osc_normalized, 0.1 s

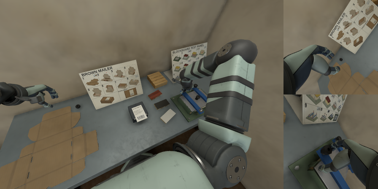R 432 -528 110, 0 1 -100, 24 -97 -1, 64, tips 12 1 104, 20 78 105, 6 78 105, -8 33 55. L 485 242 349, 0 0 -100, -99 17 0, 36, tips 12 -15 104, 20 -63 105, 6 -63 105, -8 -34 55. Base. Head -23 53. Camera 125 -30 694, 56 -23 -80, -39 -92 0

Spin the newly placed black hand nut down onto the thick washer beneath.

[-0.033, 0.036, 0.000, 0.000, 0.000, 0.000, -0.59, 0.000, 0.000, 0.000, 0.000, 0.000, 0.000, 0.000, 0.000, 0.000, 0.000, 0.000, 0.000, -0.005, -0.001, 0.002, 0.000, 0.000, 0.000, 0.12, 0.000, 0.000, 0.000, 0.000, 0.000, 0.000, 0.000, 0.000, 0.000, 0.000, 0.000, 0.000, 0.000, 0.000, 0.000, 0.000, 0.000]
